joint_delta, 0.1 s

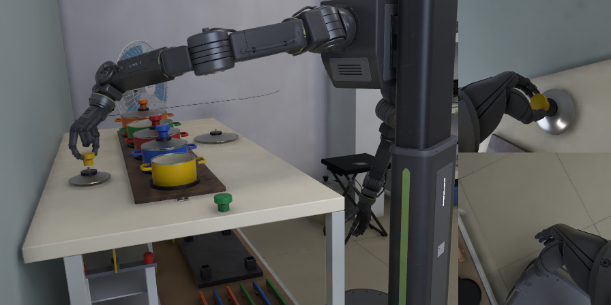R joints 7 23 -59 25 134 -12 26, 276 -276 442, 27 72 -64, 10 -68 -73, 81, tips 13 -10 103, 18 89 104, 3 90 105, -11 90 102, -24 88 86. L joints 68 74 -77 63 51 -78 91, 456 682 923, 0 0 -100, 8 -100 0, 28, tips 12 -19 104, 19 -60 105, 5 -60 105, -9 -36 47, -19 -35 43. Torso joints 728. Base. Camera -590 1228 1177, 69 -69 -24, -72 -70 -6

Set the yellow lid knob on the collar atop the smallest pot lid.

R500500500499500500500500i500500500r500500500 L495496497497495503505485t502479494i499513497m500510497r500500500l500500500 B500500500
